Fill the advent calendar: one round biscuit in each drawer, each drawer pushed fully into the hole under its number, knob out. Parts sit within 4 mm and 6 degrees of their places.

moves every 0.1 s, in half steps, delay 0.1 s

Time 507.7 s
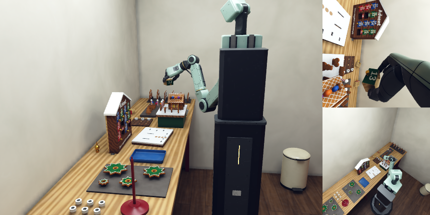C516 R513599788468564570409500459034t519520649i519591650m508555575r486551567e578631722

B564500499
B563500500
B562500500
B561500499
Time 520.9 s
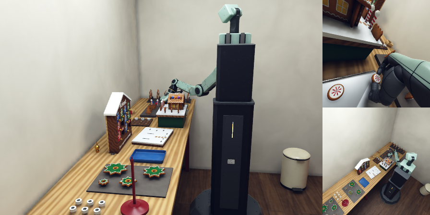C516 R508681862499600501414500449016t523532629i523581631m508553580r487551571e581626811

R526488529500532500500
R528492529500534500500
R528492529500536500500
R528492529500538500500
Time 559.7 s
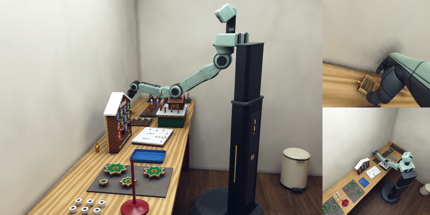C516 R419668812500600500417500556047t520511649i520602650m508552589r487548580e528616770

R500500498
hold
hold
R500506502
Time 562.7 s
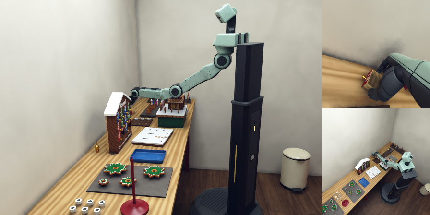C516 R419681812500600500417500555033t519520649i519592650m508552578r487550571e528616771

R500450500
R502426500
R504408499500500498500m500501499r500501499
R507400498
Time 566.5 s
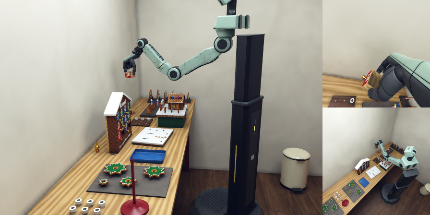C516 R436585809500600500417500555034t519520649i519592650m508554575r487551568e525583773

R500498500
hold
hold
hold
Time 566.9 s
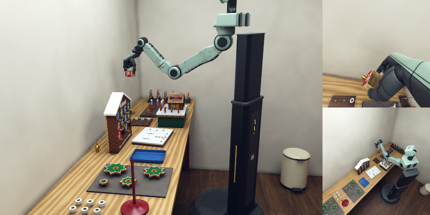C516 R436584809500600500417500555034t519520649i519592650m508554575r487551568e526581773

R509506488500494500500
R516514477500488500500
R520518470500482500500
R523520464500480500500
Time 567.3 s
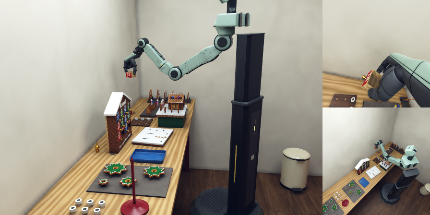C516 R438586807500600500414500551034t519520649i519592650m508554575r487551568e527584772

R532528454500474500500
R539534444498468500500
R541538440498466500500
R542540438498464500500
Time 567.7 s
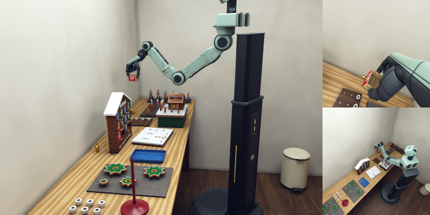C516 R445592796500600501406500533034t519520649i519592650m508554575r487551568e534593769

R542540436498464500500
R542538438499464498500
R542538436499464498500
R542538436498464500500
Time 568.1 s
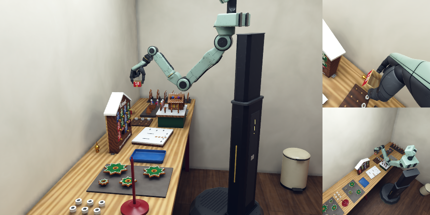C516 R454601782500600501400500506034t519520649i519592650m508554575r487551568e543603765

R542540436498464500500
R542540438498464500500
R542540438499464498500
R542538436499464498500
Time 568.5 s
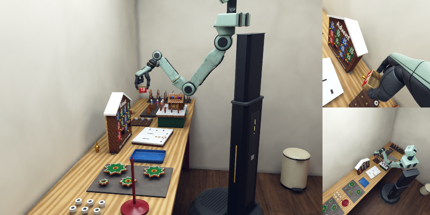C516 R464610768499600501402499478034t519520649i519592650m508554575r487551568e552611760

R540538436498464500500
R540540438498466500500
R542538438498466500500
R542538436498464500500
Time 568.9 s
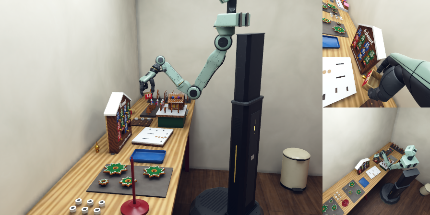C516 R473618754500600500412500453034t519520649i519592650m508554575r487551568e560617755

R542538438500464498500
R542538438500464498500
R542540438498464500500
R542540436498464500500
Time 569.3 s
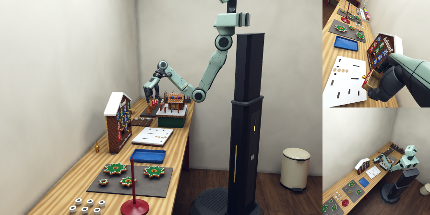C516 R482627740500600501428500430034t519520649i519592650m508554575r487551568e568621751

R542538438499466498500
R540538438499466498500
R540538438498464500500
R542536438498464500500
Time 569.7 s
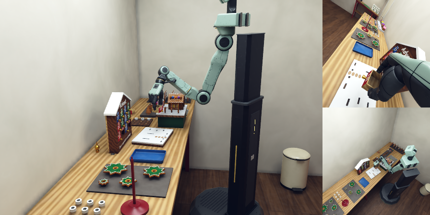C516 R492636726500600500450500413034t519520649i519592650m508554575r487551568e575624746

R542536438498466500500
R542538438500466500500
R542538436500464500500
R542538438498464500500
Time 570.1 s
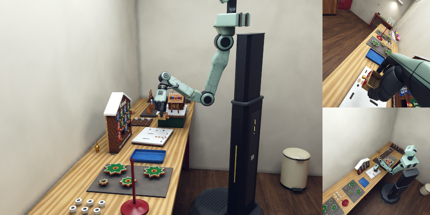C516 R501645712500600501476501403034t519520649i519592650m508554575r487551568e580626742

R542538438498466500500
R540538438498466500500
R540538438498466500500
R542538438500466500500
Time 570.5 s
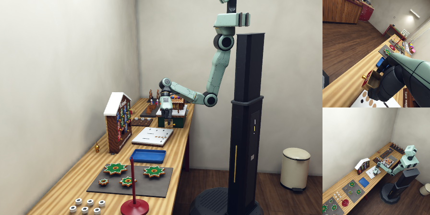C516 R511653697500600500503500400034t519520649i519592650m508554575r487551568e584627739

R541538442500466500500
R535536449499470498500
R526530461499478498500
R516526475498486500500
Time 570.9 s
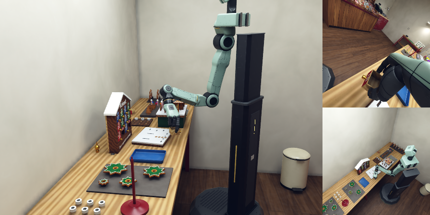C516 R520662684500600501529501404034t519520649i519592650m508554575r487551568e585627736

R509524490
R502522499
R500514502
hold
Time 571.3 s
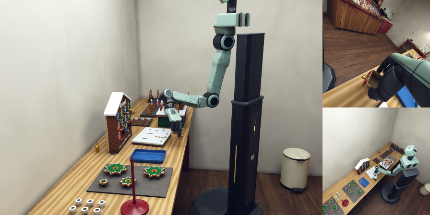C516 R522668681500600500535500406034t519520649i519592650m508554575r487551568e586627735

hold
hold
R500504500
R500514500502498500500
R500526500
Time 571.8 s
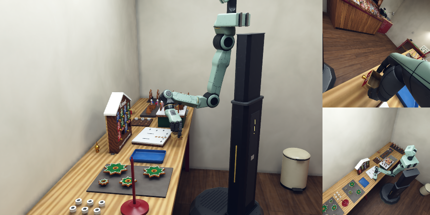C516 R522669681500600500535500406034t519520649i519592650m508554575r487551568e586627735

R498534500502498499500
R500538500
R500538500
R500528502
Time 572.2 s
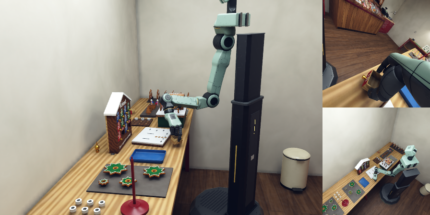C516 R521676681501600502536501407034t519520649i519592650m508554575r487551568e586627735

R500516502
R500508500
hold
hold
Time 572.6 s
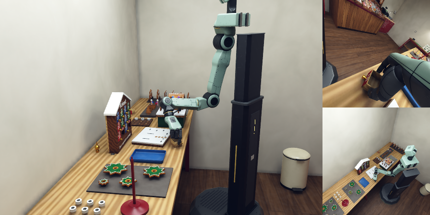C516 R521681681501600502536501407034t519520649i519592650m508554575r487551568e586627735

hold
Rt500514498i502487498
Rt500504500i501498501m500499502
Rt500492502i500511502m500499506r500499503
Rt500474501i500527500m500499510r500499506
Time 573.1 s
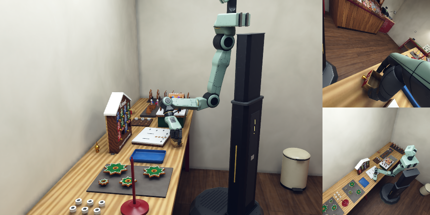C516 R521680681501600502536501407034t519520649i520593650m508554576r487551568e586627735

Rt500470499i500530497m500501509r500499506
Rt501479497i500520496m500500507r500499507
Rt500489497m500499505r500499506
Rm500499503r500499505
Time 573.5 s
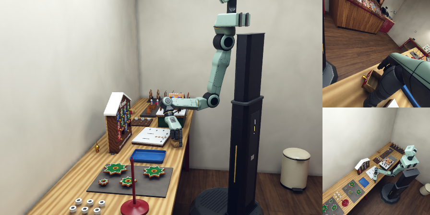C516 R521680681501600502536501407077t519492649i520623649m508553587r487550575e586627735

Rt500497499r500499503
hold
hold
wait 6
R500492500
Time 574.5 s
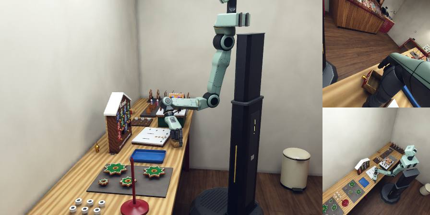C516 R521680681501600502536501407083t519487647i519625648m508552590r487548580e586627735

R500482500
R500468500
R500460502t500507502i500493502
R492462506502502500500t500510502i500489502
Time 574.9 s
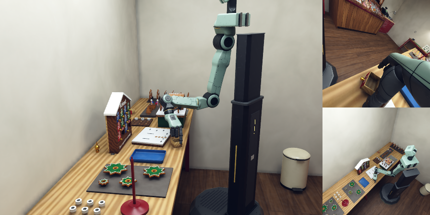C516 R521675681501600501536501407082t520487647i519625648m508552590r487548580e586627735

R485466513502504500500t500513501i500487501
R462468530504512499500t500512500i500489500
R441468549506518499500t500509500i500490500
R431468563508522500500t500509500i500490498
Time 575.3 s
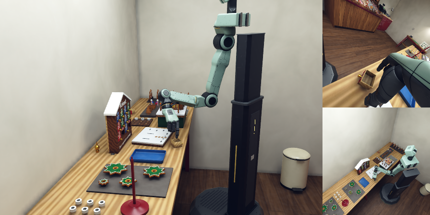C516 R515667686501600504529503405059t520503649i520609650m508552590r487548580e583626735

R432470568508524500500t500508498i500489492
R435472571506522501500t500510492i501490486
R436474575505520503500t501510486i502491483
R440474578507518506500t502510482i501497492
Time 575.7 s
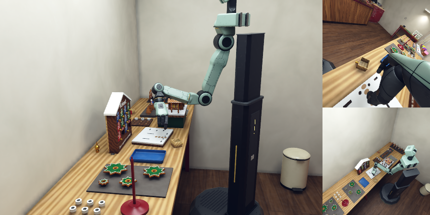C516 R500661702501600508513508401039t520515644i520594639m508552590r487548580e574624738

R445476581507518506500t501504490i501497495
R448476584504516507500t501504493i501497498
R454478586504516507500t499501500i500498500
R458476588504516507500t500504500i500497500m500500497r500500497
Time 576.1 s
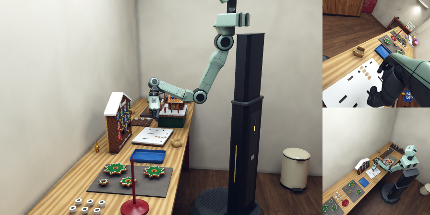C516 R488655721498599511499511401029t522523630i522589631m508552590r487548580e566621743

R462476589504514507500t500501499i500499499m499500500r499500500
R465476592504514507500t500500501i500500499m500500501r500500501
R471478594504514507500t501500498i500500499
R475478595504514507500
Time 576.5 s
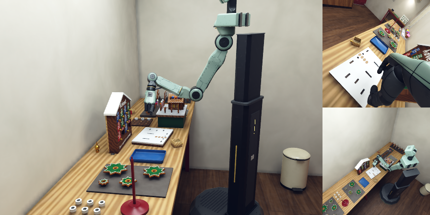C516 R479650741495599514486513402027t521524630i522588631m508552589r486548580e561618749

R479478596506514508500
R482476597506512508500
R486476598505512505500
R491476597505512505500
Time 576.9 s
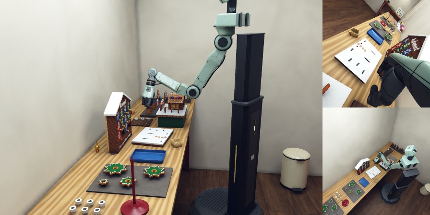C516 R475645763491598518476515404026t522525628i522587630m508552590r487548580e558616758

R496478594507512506500
R500484574505510505500
R503488554505506503500
R503490546505506503500
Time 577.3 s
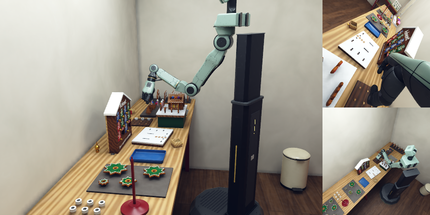C516 R474641782489597521467517407026t522525628i522587630m508552590r487548580e557613766

R502490544503506503500
R500492527
hold
hold
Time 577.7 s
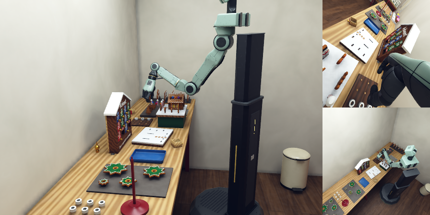C516 R474639790488596523464518408026t522525628i522587630m508552590r487548580e556612769

hold
hold
R505496520502502500500
R508494543501506502500
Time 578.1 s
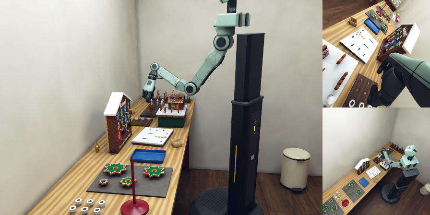C516 R474639790488596524464518408026t522525628i522587630m508552590r487548580e556612769

R508492551501506502500
R509490554501506502500
R516488570503510503500
R524486586505512503500
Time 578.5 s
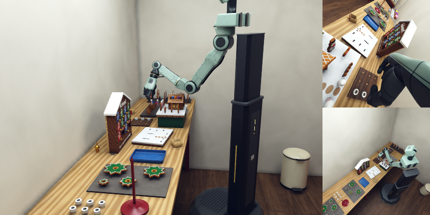C516 R476637802487596526459519411026t522525628i522587630m508552590r487548580e557611774

R530486594505512503500
R536490595504512501500
R543494593502514500500
R546496590502514500500
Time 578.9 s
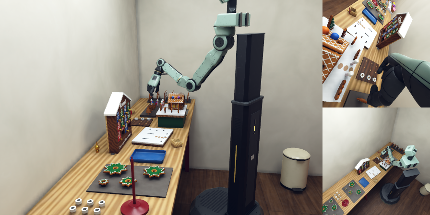C516 R483634823488595529450520416026t522525628i522587630m508552590r487548580e559608782

R553502587502514500500
R560506583502514500500
R565514578500514500500
R569520571498514500500
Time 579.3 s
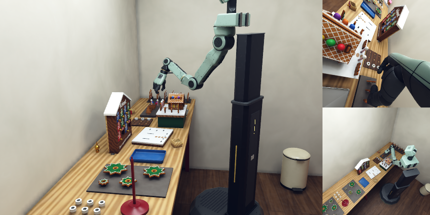C516 R496635843491595531441520421026t522525628i522587630m508552590r487548580e565607790

R574528561494514499500
R576538552493516496500
R577550538491516496500
R577560523486514497500
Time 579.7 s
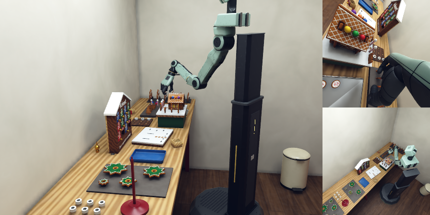C516 R513643856495596526433517428026t522525628i522587630m508552590r487548580e573608796

R576566510484514498500
R574568502484516498500
R574570493484516498500
R573568489484514498500
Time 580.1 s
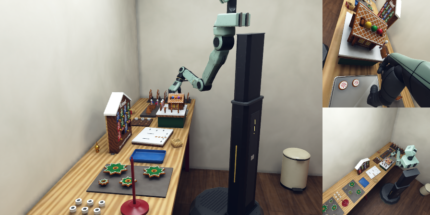C516 R530658857499599514425509435026t522525628i522587630m508552590r487548580e583611795

R568568484484514498500
R560562484484514500500
R542548488490510500500
R522534493494504499500
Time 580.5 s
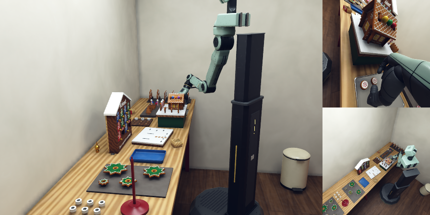C516 R545672853500600502418501442026t522525628i522587630m508552590r487548580e591615792

R507530496
R500526500
R500520500
R500514500
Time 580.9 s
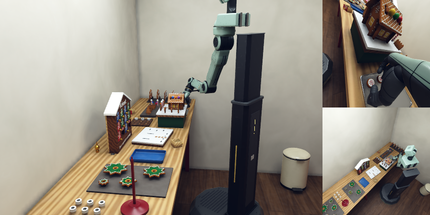C516 R546679852501600500418500443026t522525628i522587630m508552590r487548580e592615792

hold
hold
hold
hold
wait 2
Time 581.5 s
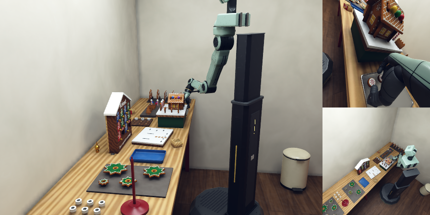C516 R546680852501600500418501443026t522525628i522587630m508552590r487548580e592615792

R500500500
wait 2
R500506502
R500512502
R500522502500502502500
R500530502
R500532500
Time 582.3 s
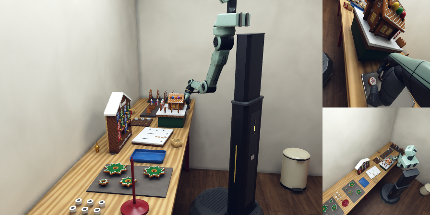C516 R546683853500600500418500443026t522525628i522587630m508552590r487548580e592615793

R500530502
R500522500
R500514500
hold
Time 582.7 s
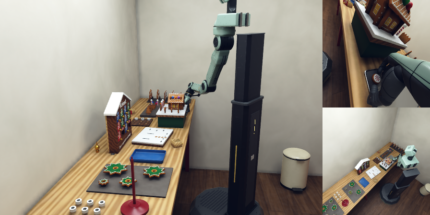C516 R546689853500600500417500444026t522525628i522587630m508552590r487548580e592614794

hold
Rt500501501i500499501
Rt500505501i501495501
Rt500508501i501492501
Rt500510500i500495500
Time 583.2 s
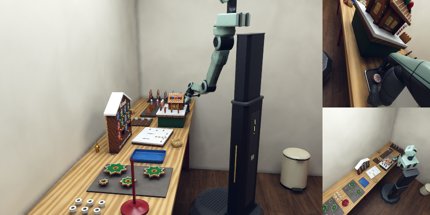C516 R546690853500600500417500444024t522526629i522586630m508552590r487548580e592614794

Ri500495500
Rt500496499i500499500r500500499
R500504500t500497499i500497499m500500497r500500497
Rm500499496r500500496
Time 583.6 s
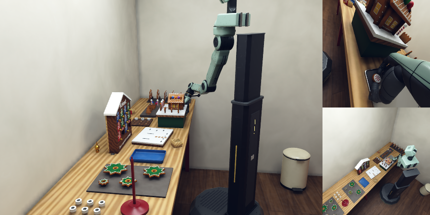C516 R546690853499600500417500444016t522532629i523581630m508552590r487548580e592614794

Rt500501499r500500496
Rt500502499i500498500m500500496r500500496
Rm500500496r500500497
Rt500502500m500500496r500501497
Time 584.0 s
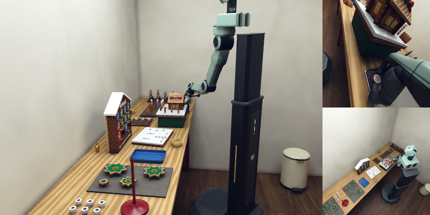C516 R546690853500600500417500444017t522530628i523580629m508552585r487548575e592614794

Ri500497500m500500497
Rm500501498r500501498
R500500500r500501499
R500498500
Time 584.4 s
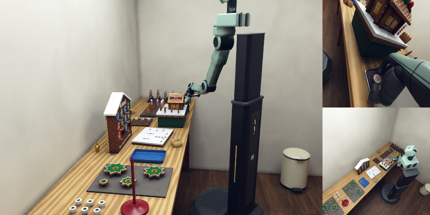C516 R546690853500600500417500444016t522531629i523580630m508553581r487550572e592614794

R500496500
R500494500
R500490500
R500484500
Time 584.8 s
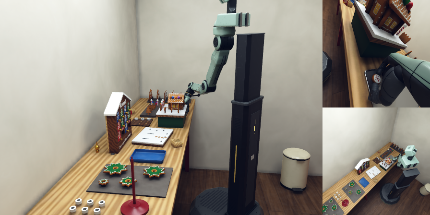C516 R546689853500600500417500444016t522531629i523580630m508553581r487550571e592614794

R500470500
R496456499500502500500
R483444496500504500500
R469436492500506500500
